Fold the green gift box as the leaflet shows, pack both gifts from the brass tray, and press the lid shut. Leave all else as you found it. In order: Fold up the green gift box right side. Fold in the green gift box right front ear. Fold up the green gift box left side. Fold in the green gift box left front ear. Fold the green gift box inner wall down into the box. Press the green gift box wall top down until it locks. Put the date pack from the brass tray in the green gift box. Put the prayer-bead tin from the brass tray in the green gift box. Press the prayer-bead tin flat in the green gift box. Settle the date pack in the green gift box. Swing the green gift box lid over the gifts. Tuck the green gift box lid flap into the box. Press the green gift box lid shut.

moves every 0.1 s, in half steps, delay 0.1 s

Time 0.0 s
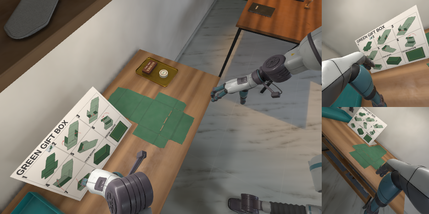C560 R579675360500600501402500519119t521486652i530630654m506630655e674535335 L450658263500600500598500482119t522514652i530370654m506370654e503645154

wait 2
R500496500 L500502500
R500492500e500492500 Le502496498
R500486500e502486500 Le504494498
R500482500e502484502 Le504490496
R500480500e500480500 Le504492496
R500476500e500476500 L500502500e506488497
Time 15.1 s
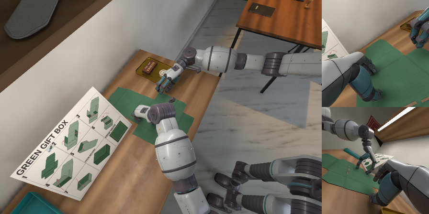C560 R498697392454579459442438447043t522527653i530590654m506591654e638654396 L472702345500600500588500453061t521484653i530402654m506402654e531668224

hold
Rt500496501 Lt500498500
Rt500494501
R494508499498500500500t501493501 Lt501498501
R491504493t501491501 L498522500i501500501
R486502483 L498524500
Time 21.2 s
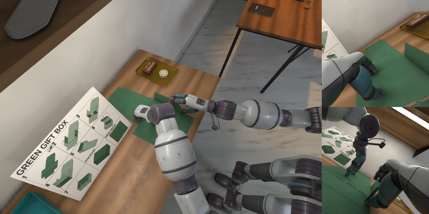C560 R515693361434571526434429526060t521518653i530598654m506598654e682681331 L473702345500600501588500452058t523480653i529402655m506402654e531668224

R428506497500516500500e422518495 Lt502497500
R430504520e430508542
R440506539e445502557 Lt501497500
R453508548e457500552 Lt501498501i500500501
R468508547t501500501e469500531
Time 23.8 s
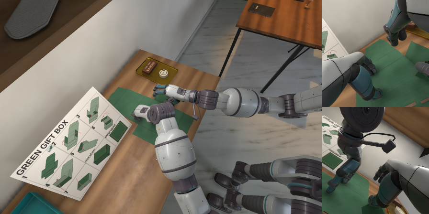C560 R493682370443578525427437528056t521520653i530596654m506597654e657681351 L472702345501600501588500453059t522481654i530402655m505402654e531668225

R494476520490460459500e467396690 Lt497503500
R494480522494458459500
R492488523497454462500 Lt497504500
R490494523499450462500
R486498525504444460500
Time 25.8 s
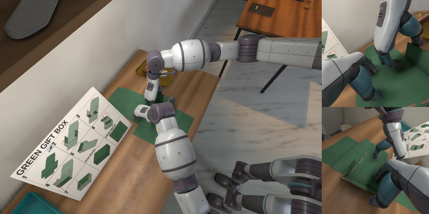C560 R486699377513597522452526416056t522518653i530594654m506597654e598632402 L472702346500600501588500453060t521482653i530401654m506402654e531668225

R493534489i500501501m500499501 L501516494t496509500i500496500m500493501
R495534493t500503500i500502501m500502501 L499486494500508502500t496512500i500494500m500490501e487494483
R498532496t500511499i500501501m500502501 L493462489502520502500t497512500e471484467
R500530500t501516498i500501501m500503501 L480452478506544505500t501502500i500499500m500496500
Rt500509499i500504502m500505502 L475466466506562505500t503496500i500501500m500503499
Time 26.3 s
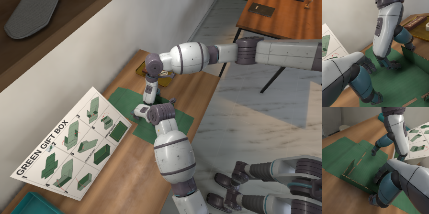C560 R484701374512597521452524416043t522522653i530582652m506587652e596633399 L473699344499600501586501448078t518492653i530395654m506393655e529667222

R502530502i500503502m500503502 L472478457508570505500t503494500
Rt500505500i500505502 L472482459510572503500i500501500
R500530500t500504500m499504502 L471488461514570503500m500502500
R502532502t500503500i500507503 L469492461522564504500t501498500i500503500m500502500
R502532502t500503500i500508503m499506503 L469498461530556503500t501495500i500506500m500506500
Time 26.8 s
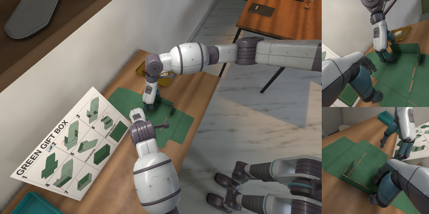C560 R483701374512597521451524416040t521522653i530580652m506585652e596633399 L467692334496599510539511408071t521488653i530396654m506396654e516655201

R502532502t500503500i500509503 L467502463536550503500t500492500i500509500m500508500
Rt500503500 L469506469540540502500t500489500i500510500m500510500
R502534502t500503500 L470510473542534500500t500491500i500505500m500505500
R502534502i500510503 L470514475542530500500t500497500i500504500m500505500e536536497
R500534500t500503500 L468514477544528500500t500498500e557564531
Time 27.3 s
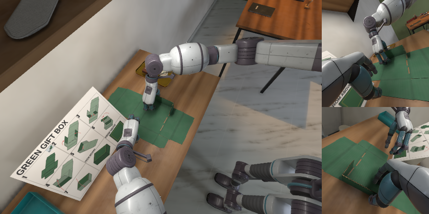C560 R483701374512597521451524416041t521520653i530579652m506584652e596633399 L461692327501591541502541409048t521476653i530407655m506407654e515649186

Rm500508503 L472518479544526500500i500503500m500501500e557568553
L483526490530518499500t500501500i500501500m500501500e538548548
R502534502 L492534503t500499500i500501500e517524532
L499534512t500493499i500504499m500503499e508512519
L497526510500500500500t500499500i500499500m500501500e505506512
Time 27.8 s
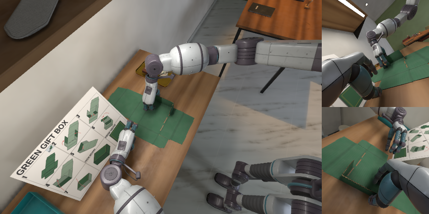C560 R483701373512597521451524416041t521519653i530578652m506584651e595634399 L458697325509579561489562422045t521475653i530410654m506410654e525661195

L497516506i500499500
Lm500499501
hold
Lt500505501
Lt500506501
L497508508t500507501
L501504516
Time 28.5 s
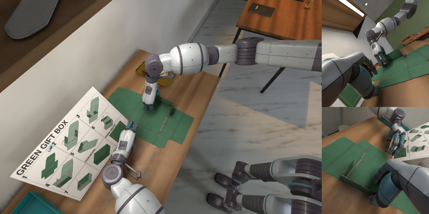C560 R483701373512597521451524416041t521519653i530578651m506584651e595634399 L458698325509579561489562422040t521471652i530410654m506410655e526662196

L506502525t500508501
L511504529
L510504525t501506501
L505504516
L501504510t503501501
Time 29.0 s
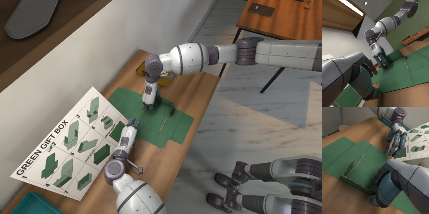C560 R483701373512597521451524416041t521519653i530578651m506584651e595634399 L460697329508579560489561422049t519479653i530410654m506410655e525662197

L499504508t504498501
L499496508t504497501
L499486508t505495500
L501472512t505493500
L503462516t506491499
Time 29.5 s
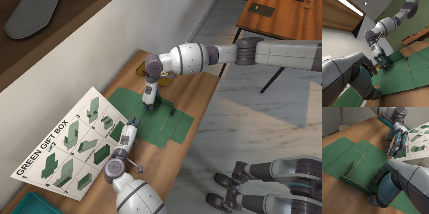C560 R483701373512597521451524416041t521519653i530578651m506584651e595634399 L460695330508579560488561422052t519482654i530410654m506410655e525662197

L510462525t506489499
L515466533t506487499
L520474542t506486499e493496509
L524484550t506486498
L512500523t505488498
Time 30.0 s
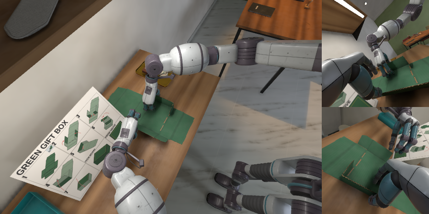C560 R483701373512597521451524416041t521519653i530578652m506584651e595633399 L463684335508580560488560421044t522474653i530410654m506410655e522659197

L489514469
L471534425t502501501
L475558419t499506501
L491570445t497507501
L506562476t496507501
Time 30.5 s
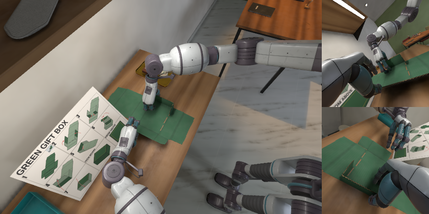C560 R483701373512597521451524416041t521519653i530578651m506584651e595634399 L461691324508579561489562422039t525469652i530410654m506410655e525660192

L520540504
L532522523e512508497
L541502530
L548486526
L554474521
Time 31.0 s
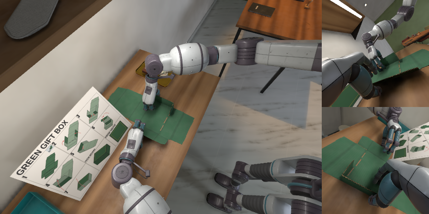C560 R483701373512597521451524416041t521519653i530578651m506584651e595634399 L469696327509579561489562422044t521474653i530410654m506410655e530664191

L555468519
L552470527
L551480537
L548494547
L546512550t502498500e508510521
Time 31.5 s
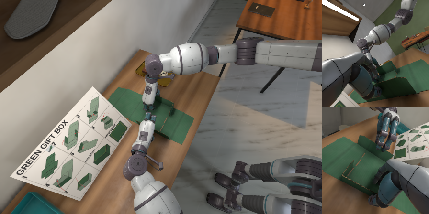C560 R483701373512597521451524416041t521519653i530578651m506584651e595634399 L483689333508579561489561422046t520476653i530410654m506410655e532664187

L536520545
L519522532t502497499
L507512517488498501500t502501499i500497500m500497499
L499498506466494503500t503505500i500493501m500493500
L496486500451492504500t504508500i500492500m500492500
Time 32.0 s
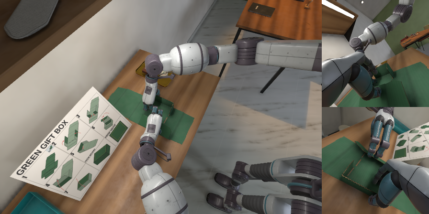C560 R483701373512597521451524416041t521519653i530578651m506584651e595633399 L489691340507582556489557419047t520476652i530408654m506408654e532665191

L487478483447484503500t503508500m500495500
L483476462450478501500t501506500
L477472440452468500500
L474474427460462498500t499500500
L480486434474458500500t498498500
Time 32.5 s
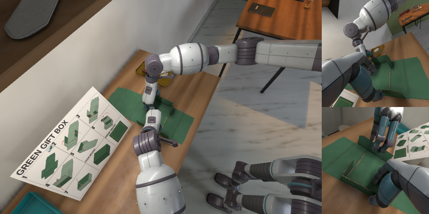C560 R483701373512597521451524416041t521519653i530578651m506584651e595633399 L486685330500599517506517402063t523485653i530402654m506402654e516652188

L490502453492456501500e533520467
L501522470508448505500e572552464
L508534481521442510500e610576466
L513536485531444517500t500499500e637586470
L515532485534452521500e651586476
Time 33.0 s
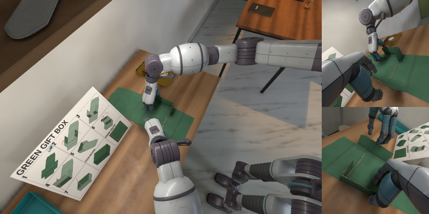C560 R483701373512597521451524416041t521519653i530578651m506584651e595633399 L486687320489598517547520414061t521483653i530402654m506402654e528658180

L517530486536462525500e643566469
L517526487539470532500e634548466
L519518490539476536500e648546479
L521520490537482535500
L523520494533484533500e703560542
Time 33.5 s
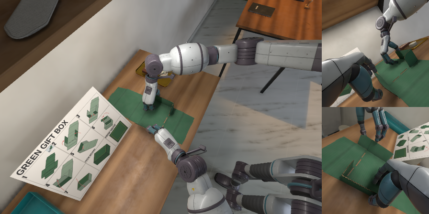C560 R483701373512597521451524416041t521519653i530578651m506584651e595634399 L489691317460582540558557442060t521482653i530402654m506402654e561673173

L530522519520480524500e687554581
L536520545507476511500e645544609
L528510569500474502500e592534619
L515510574498474500500e541524604
L497506576500478500500e492516588
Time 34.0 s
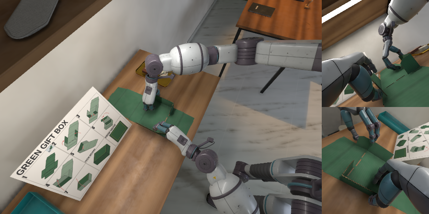C560 R483701373512597521451524416041t521519653i530578651m506584651e595634399 L496693326442571540558571460060t521482653i530402654m506402654e598685191

L478504570500482500500e451510570
L455506558500488500500t501500501e412502544
L440508543e386494518
L432508522e386488498
L433508506498500498500e416488494
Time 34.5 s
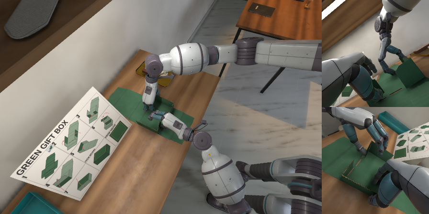C560 R483701373512597521451524416041t521519653i530578651m506584651e595633399 L487693340437570534562572467061t521483654i530402654m506402654e584687207

L446506497e454492496
L460504494e490498503
L476506496e506502503
L488504499e508502503
Lt500499499
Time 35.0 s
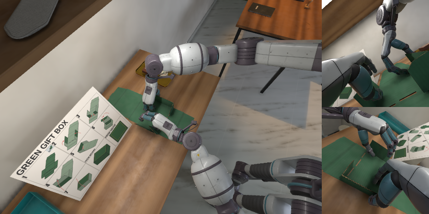C560 R483701373512597521451524416041t521519653i530578651m506584651e595634399 L478694339437571533562571467061t522483654i530402654m506402654e574685206

hold
hold
hold
Lt499500500
L494508503
L492508503
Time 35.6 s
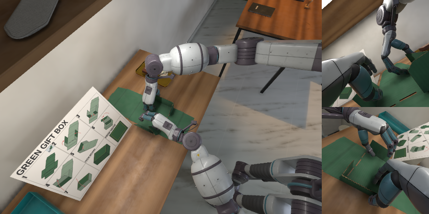C560 R483701373512597521451524416041t521519653i530578651m506584651e595634399 L478694339437570533562571467060t522482653i530402654m506402654e574685207

L494508503
Lt499501500
hold
Lt500501500
L496498502t500499500i500502500m500502500
L494464503t500495500i500505500m500505500
L492430501
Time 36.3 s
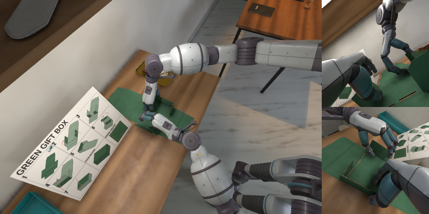C560 R483701373512597521451524416041t521519653i530578651m506584651e595634399 L477694339437570533562571467060t521482653i530402654m506402654e574685207

L482422482t500500501i500505500m500505500e463490483
L472446459t500501500i500501500m499500500e461486460
L459480438t500494500i500503500m500502500e469484441
L456504432t501483498i500509499m500504499e482484434
L464536434t502475495i500515497m500508498e500488438
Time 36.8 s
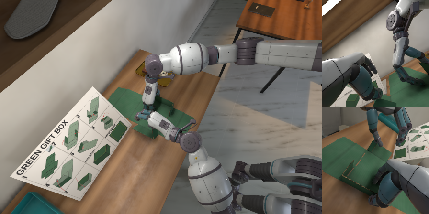C560 R483701373512597521451524416041t521519653i530578651m506584651e595633399 L473679332437570533562571467051t522479653i530408654m506407654e567683201

L477556448i500513497m500508498e516496453
L496570474t499510502i500494501m500498501e532504477
L514564499i500489503e542512502
R502534502 L543530534e544516528
L568498552
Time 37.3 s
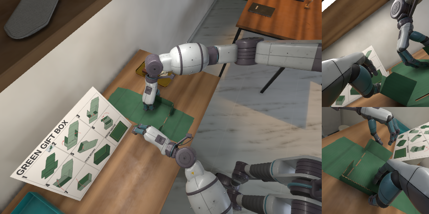C560 R483701373512597521451524416041t521519653i530578651m506584651e595634399 L469690321438571533562571467030t522464652i530416653m506413653e571682191

L582476522
L588480478t500501500e560500463
L592494464498500498500e565498452
L592502486498500496500e564502476
L597516517497500494500e568506506
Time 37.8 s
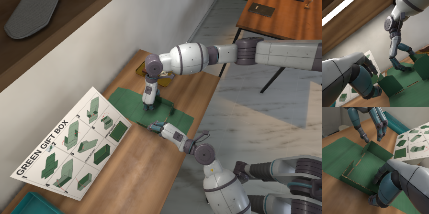C560 R483701373512597521451524416041t521519653i530578651m506584651e595633399 L491688323437571533562571467044t521474653i530410655m506410654e585684190

L599520539495500491500e568508526
L600522549495500491500e561508534
L598524547495500491500e530506525
L598524545497500492500e498504518
L594524545497500492500e490504519
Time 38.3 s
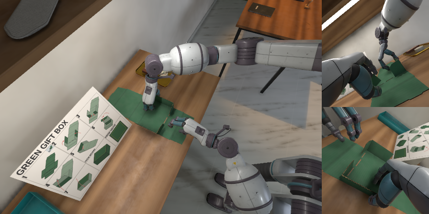C560 R483701373512597521451524416041t521519653i530578651m506584651e595633399 L517692330442575531566566465044t521474653i530410655m506410654e599686195

L579526539497500492500e508504523
L555526531497500494500
L524526518
L503526510
L492518503
